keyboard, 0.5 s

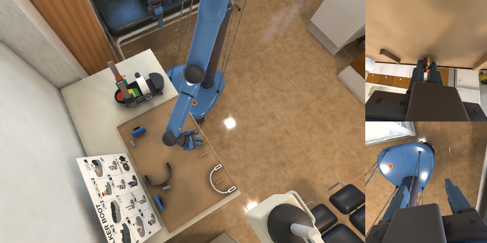R -167 1018 1039, 0 100 0, -50 0 87, 72. L 85 1096 277, 69 72 10, -15 0 99, 13. Base. Camera 1121, -1 94 34, 100 1 0

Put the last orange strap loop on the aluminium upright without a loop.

L> r25 x13
